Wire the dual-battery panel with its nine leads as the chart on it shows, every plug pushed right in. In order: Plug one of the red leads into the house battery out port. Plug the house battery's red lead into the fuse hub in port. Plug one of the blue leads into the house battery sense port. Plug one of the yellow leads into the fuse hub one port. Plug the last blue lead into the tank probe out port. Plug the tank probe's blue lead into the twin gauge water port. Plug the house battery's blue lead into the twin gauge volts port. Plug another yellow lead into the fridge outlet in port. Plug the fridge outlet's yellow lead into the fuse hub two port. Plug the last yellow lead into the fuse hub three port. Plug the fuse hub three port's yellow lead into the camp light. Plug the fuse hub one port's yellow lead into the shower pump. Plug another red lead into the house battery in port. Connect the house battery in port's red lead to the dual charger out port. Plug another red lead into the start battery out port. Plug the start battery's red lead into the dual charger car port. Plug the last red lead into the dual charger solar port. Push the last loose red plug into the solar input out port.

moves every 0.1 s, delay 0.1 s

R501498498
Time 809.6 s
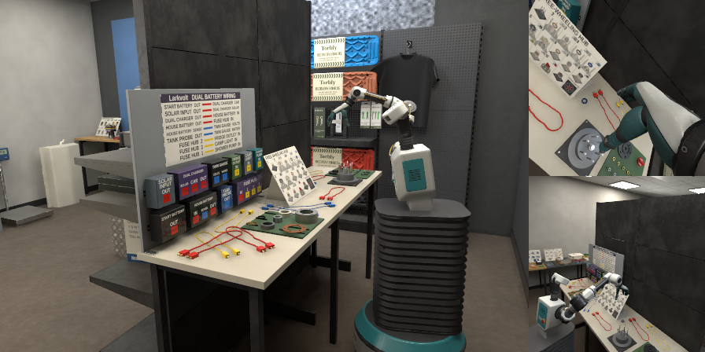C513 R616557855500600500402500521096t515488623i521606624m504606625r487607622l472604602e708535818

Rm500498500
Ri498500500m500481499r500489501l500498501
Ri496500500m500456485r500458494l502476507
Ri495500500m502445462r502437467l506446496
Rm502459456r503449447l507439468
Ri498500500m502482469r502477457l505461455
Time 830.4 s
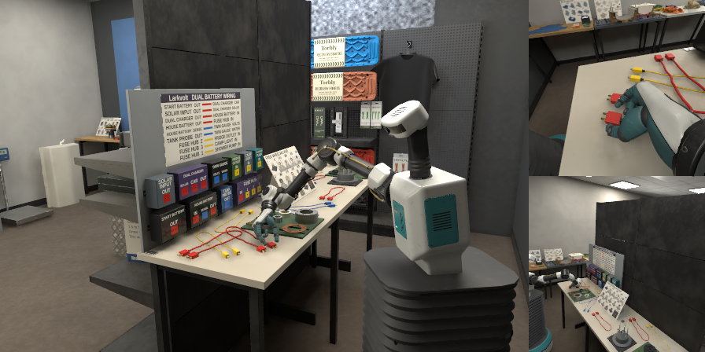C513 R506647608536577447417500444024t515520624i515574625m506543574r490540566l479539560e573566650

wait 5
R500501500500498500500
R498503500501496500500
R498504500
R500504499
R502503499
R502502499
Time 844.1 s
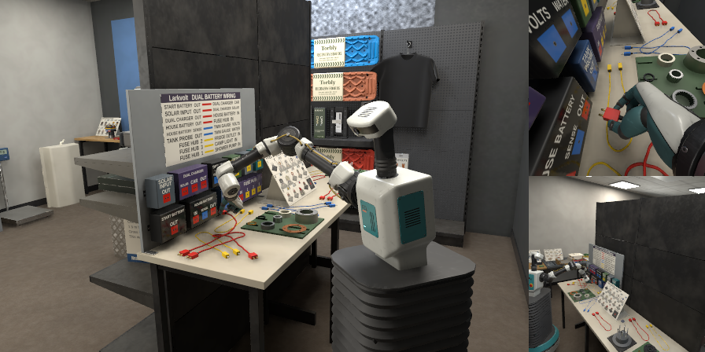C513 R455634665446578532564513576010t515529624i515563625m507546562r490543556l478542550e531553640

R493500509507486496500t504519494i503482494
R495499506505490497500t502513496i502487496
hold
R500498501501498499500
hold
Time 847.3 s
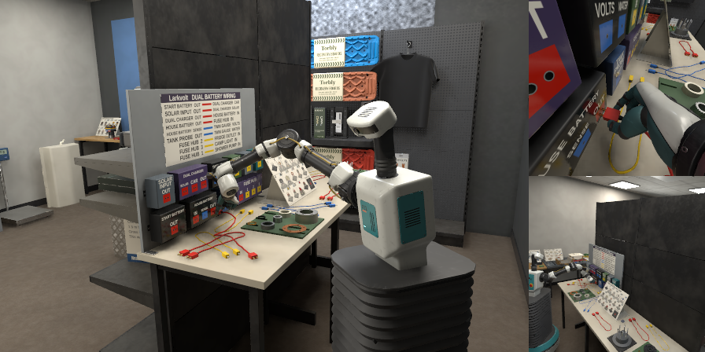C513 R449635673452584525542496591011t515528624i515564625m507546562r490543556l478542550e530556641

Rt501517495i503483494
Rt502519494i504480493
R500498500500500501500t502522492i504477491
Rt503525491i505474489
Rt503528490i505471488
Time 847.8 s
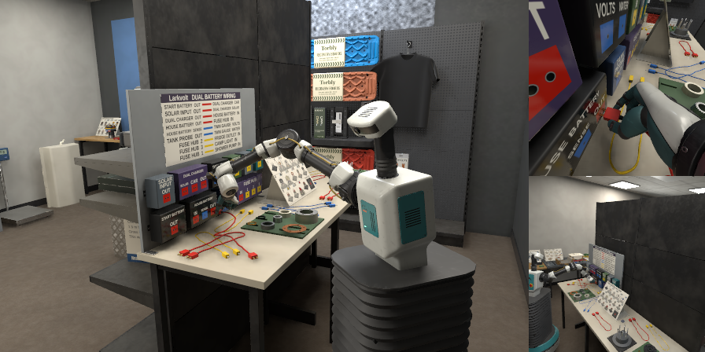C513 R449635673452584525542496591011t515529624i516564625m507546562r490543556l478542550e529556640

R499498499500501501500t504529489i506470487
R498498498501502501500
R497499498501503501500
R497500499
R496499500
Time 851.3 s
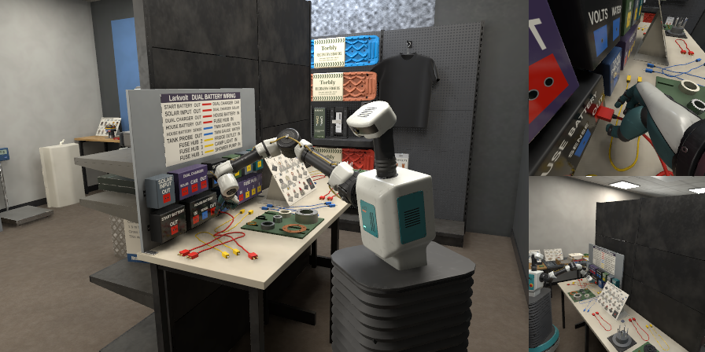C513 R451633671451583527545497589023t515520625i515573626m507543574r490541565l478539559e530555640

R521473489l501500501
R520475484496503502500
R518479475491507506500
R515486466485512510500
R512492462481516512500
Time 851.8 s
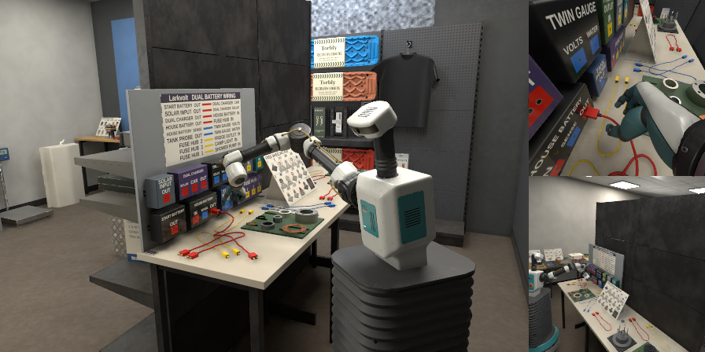C513 R460622663448582524550506587023t515520625i515573626m507543574r490540566l479539560e541551648

R509497460478518512500
R507499461477520511500
R506500461477521510500
R505500461478522509500
R505500461478522508500
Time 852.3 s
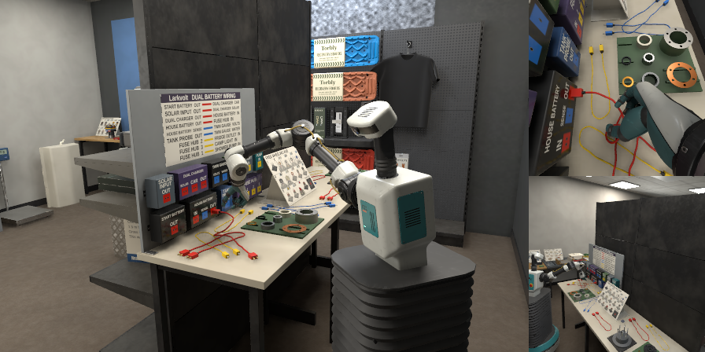C513 R464621644440579513569544558023t515520625i515573626m507543574r490540566l479539560e543547647

R505500461478523507500
R505500462478524505500
R505499463479524503500
R504499465480523502500
R504498469483521501500
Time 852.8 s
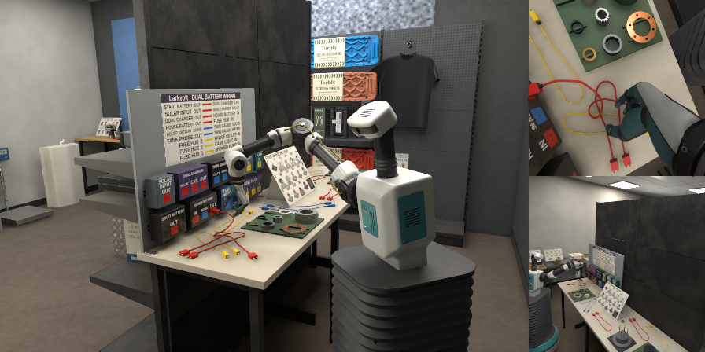C513 R466622625438578510578562509023t515520625i515573626m507543574r490540566l479539560e543545645

R503498475486518500500
R503498482490513500500
R502499489494508500500
hold
hold
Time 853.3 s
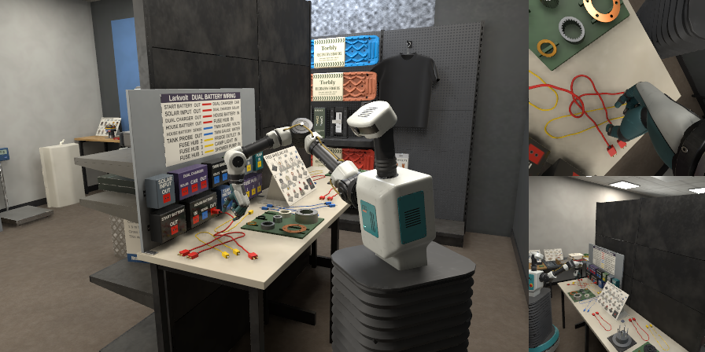C513 R467622616440580511577561479023t515520625i515573626m507543574r490540566l479539560e542545644

R501498499499500500500
hold
hold
B500500499
B500500490
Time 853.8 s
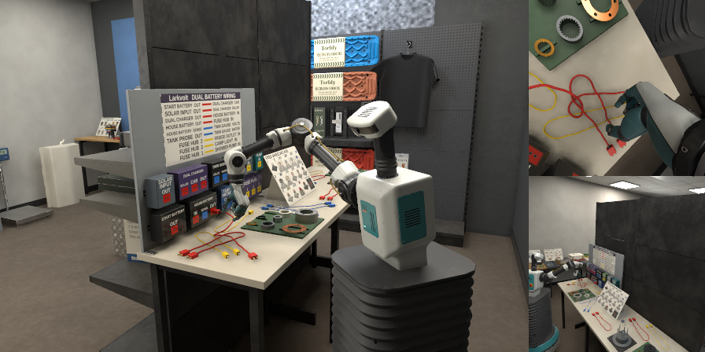C513 R467622616441580510577560479023t515520625i515573626m507543574r490540566l479539560e542545644

B499499473
B499499455
B499498444
B498498439
R501498499 B498498442
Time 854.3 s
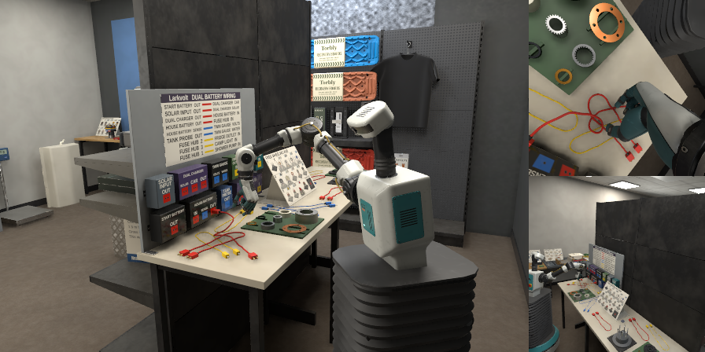C513 R478622636442580518573560468023t515520625i515573626m507543574r490540566l479539560e554545652

B499499452
B499499468
hold
hold
hold
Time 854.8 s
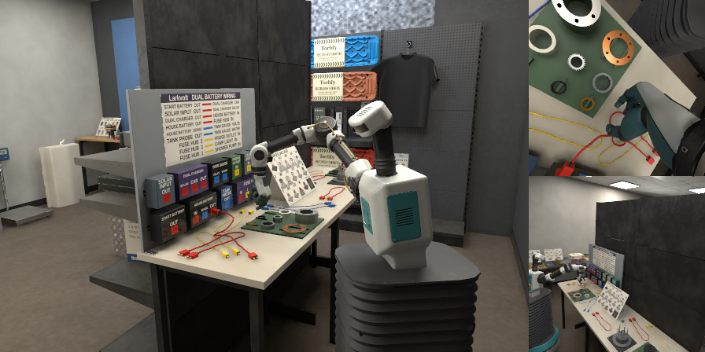C513 R490622652445580525569560460023t515520625i515573626m507543574r490540566l479539560e569545660

hold
hold
R501498495498503500500
R500498490495507500500
R498498483492512501500
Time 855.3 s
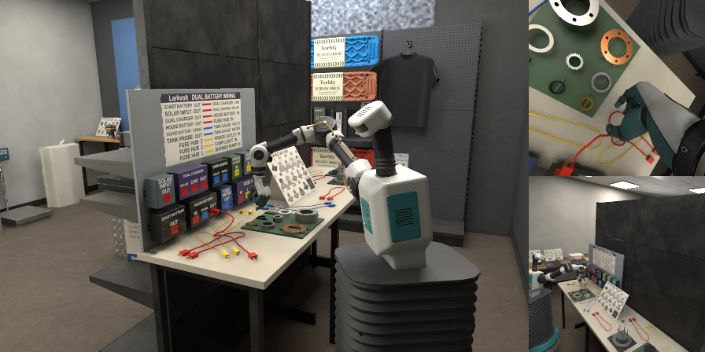C513 R489622651446580525568559457023t515520625i515573626m507543574r490540566l479539560e569545660

R497498478489516501500
R496498473486520500500
R495498470483523499500
R495498469482524498500
R495498468482525496500
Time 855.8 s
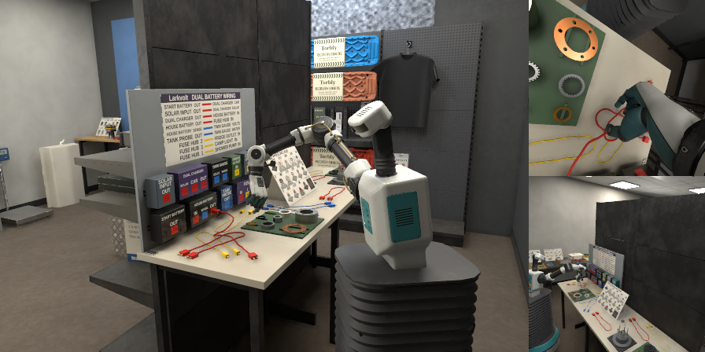C513 R487622639454586523550546427023t515520625i515573626m507543574r490540566l479539560e567545659

R496497469483525495500
R496497470483525493500
R495498472483525492500
R495498473483525491500
R496499474483525490500
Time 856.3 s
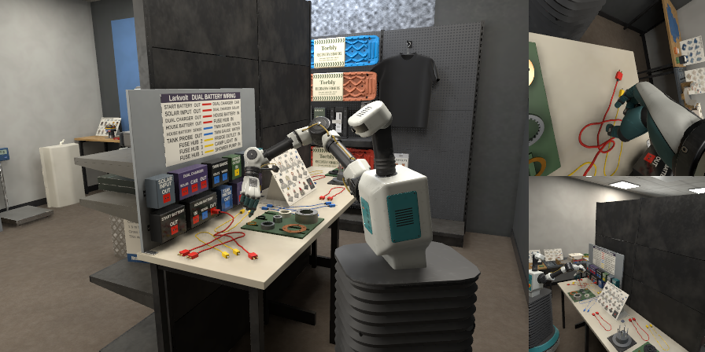C513 R485622625473596513517518403023t515520625i515573626m507543574r490540566l479539560e563545657

R496499474483525489500
R496501476484524488500
R496502477485524487500
R496503478486523486500
R496503479486523485500
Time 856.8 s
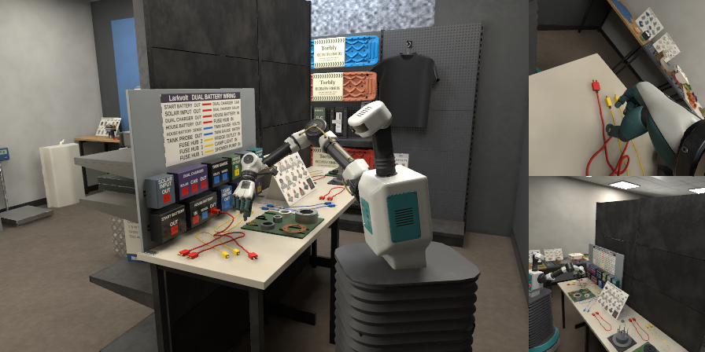C513 R484623613496600493476493403023t515520625i515573626m507543574r490540566l479539560e560547656

R497505480486523484500
R498507482486523484500
R498509483487522483500
R498510484487522482500
R498510484488521481500
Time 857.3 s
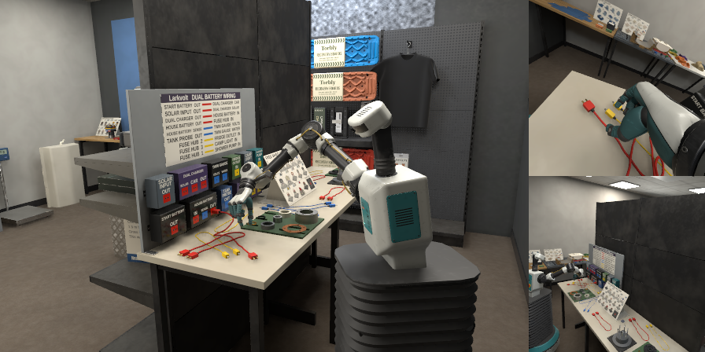C513 R483627603517594469439485422023t515520625i515573626m507543574r490540566l479539560e556549656

R499510486489521481500
R500510488491519483500
R500509490492516485500
R500506493494512489500
R500504494496508492500
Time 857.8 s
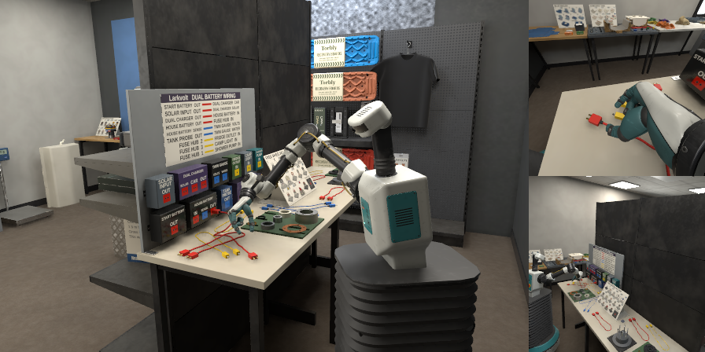C513 R483632596530579447415497448023t515520625i515573626m507543574r490540566l479539560e552551655

R501501497498505496500
R501500498
hold
hold
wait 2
R506505491
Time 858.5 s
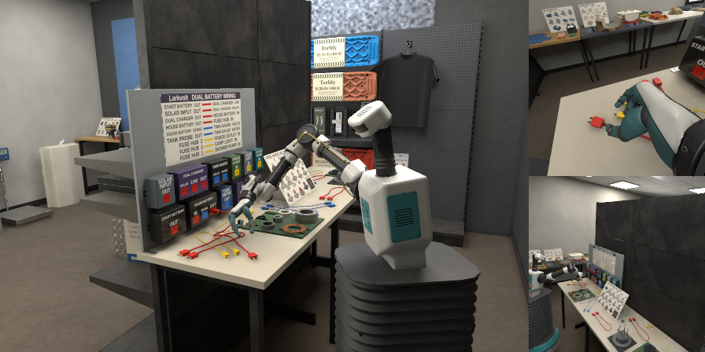C513 R482633595530576443412500453023t515520625i515573626m507543574r490540566l479539560e551552654

R510512484
R513517479
R512516479500500500500
R512516479
R511517481
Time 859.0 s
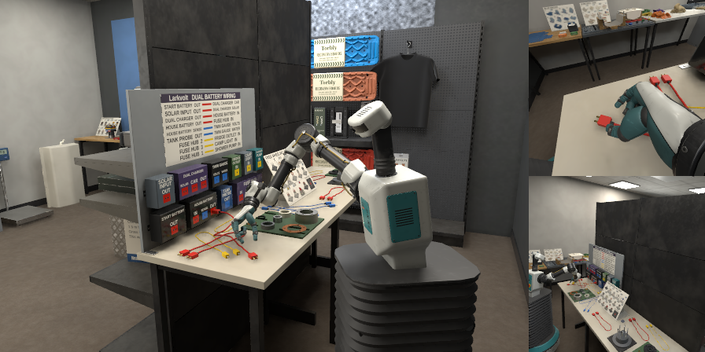C513 R486639589531576443412500453023t515520625i515573626m507543574r490540566l479539560e549551651

R508518487
R504518494
R501515498500500500500
R501511499
R501507499
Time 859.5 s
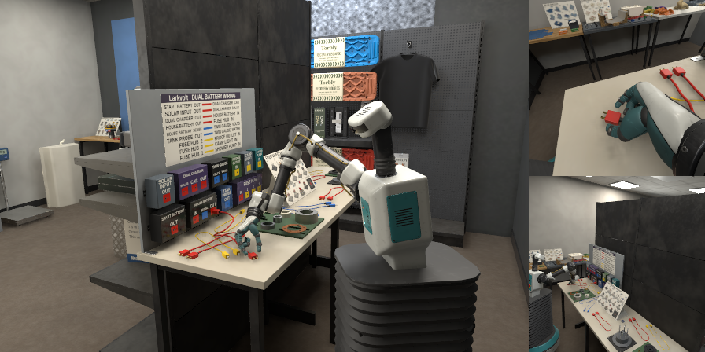C513 R489648584531576443412500453023t515520625i515573626m507543574r490540566l479539560e542551644

R501504499
R501502499
hold
hold
R501499499501500500500t500506500i500494500
hold
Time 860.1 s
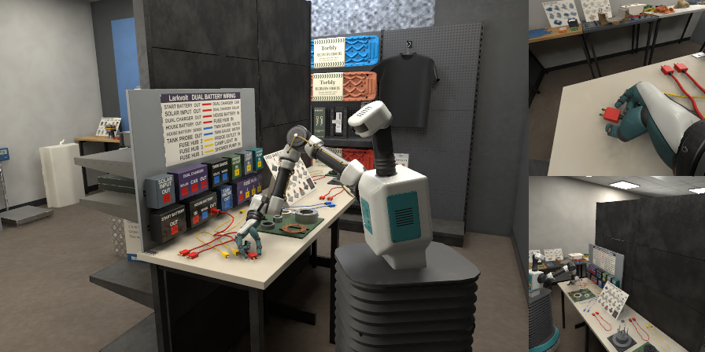C513 R489650584531576443412500453023t515520625i515573626m507543574r490540566l479539560e540551643

Ri500494500
Rt499505500i500494500
Rt499505500i500494500
Rt499505500i500493500
Rt500501499i500497499
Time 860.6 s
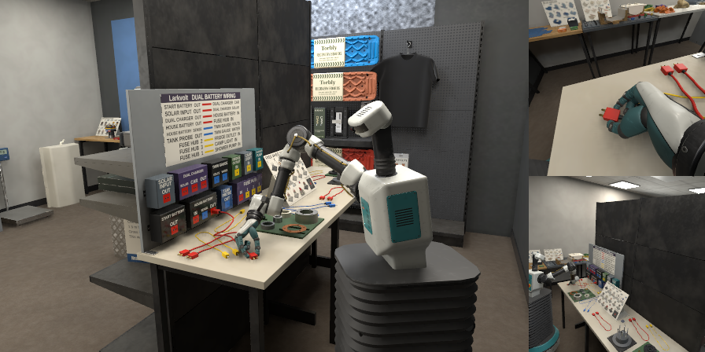C513 R489650584531576443412500453012t516527625i515566626m507543574r490540566l479539560e540551643

Rt501512497i502486496m500500499r500500499l500500499
Rt502523492i504475491m500500497r500500497l500500497
Rt503532487i505469486
Rm500500497r500500497l501500497
R501498498t502529489i504473488m500500497r500500497l501501498
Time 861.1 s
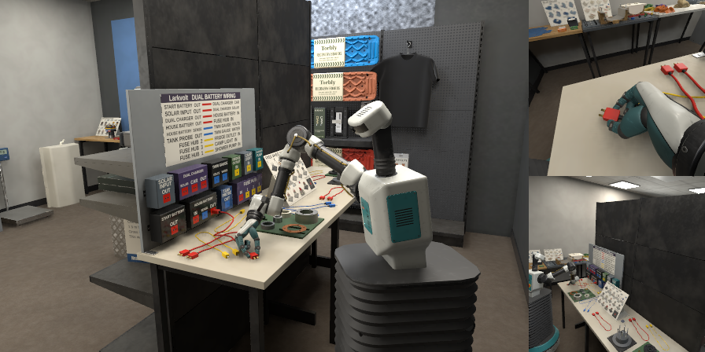C513 R489650584531576443412501453009t516529624i517564626m507543572r490540563l479539557e540551643

R501494498t501520494i502480493m500500497r500500497l501501498
R501490499t501515496i502485495m500500497r500500497l500500498
R501485499m500500497r500500497l500500498
R501483499m500500497l500500498
R501481499i501485495m500500497r500501498l500501498
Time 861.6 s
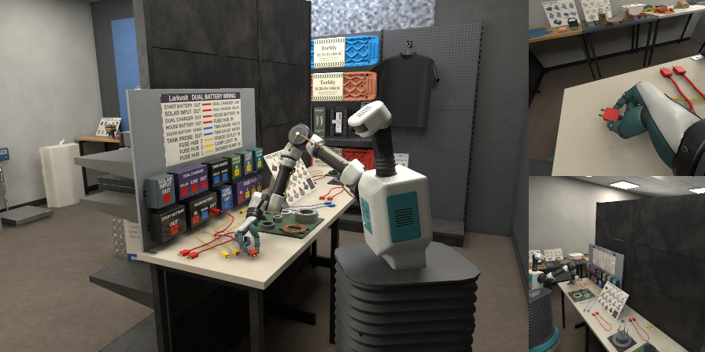C513 R489647584531576443412501453010t515528625i516564626m507543567r491540559l479540554e542550644

R501483499
R501488499m500501498r499501499l500501498
hold
Rr499501499
hold
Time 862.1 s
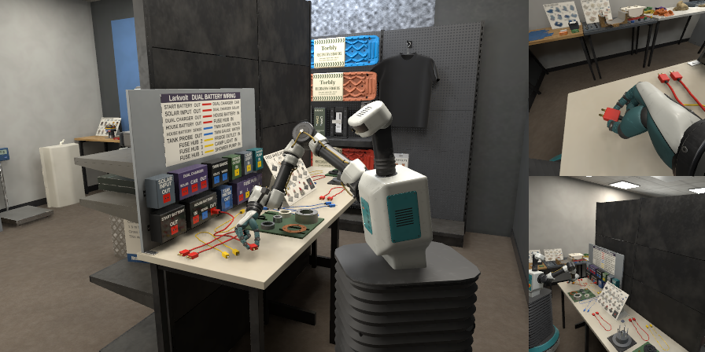C513 R489641584531576443412501453011t515528625i515564625m507544564r490541557l478541551e546549647

R501498498
R501495498m500501499r500502499
R501489498
R501482499500499501500
R501475499499498501500
R501470501498494504500
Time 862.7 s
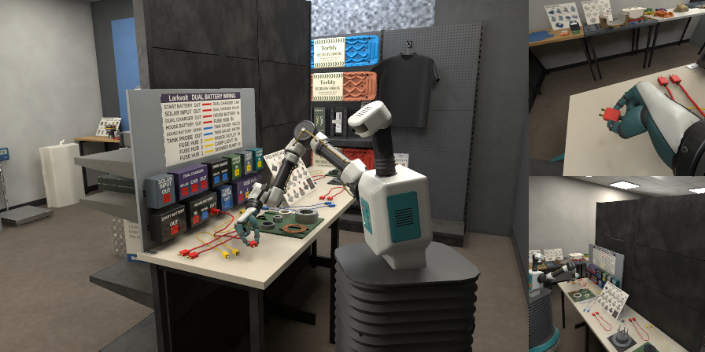C513 R489637584531576443412500452011t515528625i515564625m507545563r490543556l478541551e548548648

R503469504497486507500
R506469510497479509500t502519494i503482494
R509470516499475510500t502522493i503480493
R512470523502474509500t502525491i504477491
R515471528504474507500t503528490i505474490
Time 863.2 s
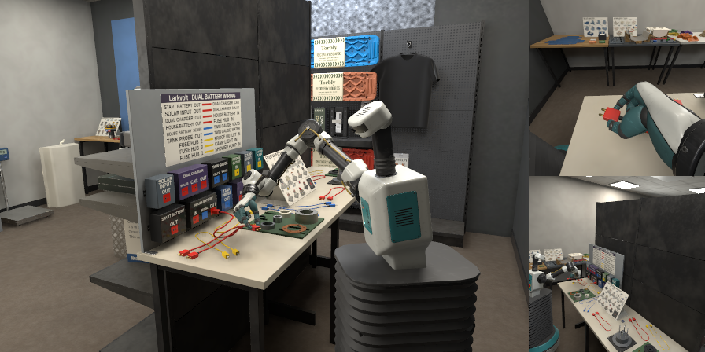C513 R491623589536579451430488429011t516529624i515564625m507545563r490543556l478541551e553547652

R517471534507474505500t503531488i505471488
R519472536509474503500t503532487i505470487
R521472539511474502500
R521473540513475500500t504531487
R521477542515475499500
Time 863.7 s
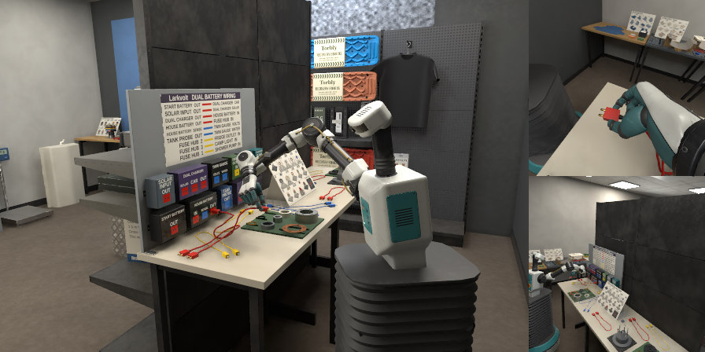C513 R500611608545587480467495406010t515529624i517564626m507545563r490543556l478541551e556545653

R520482542516476498500
R518490542516476498500
R515496543516476499500
R511502543516476500500
R507505544515475502500
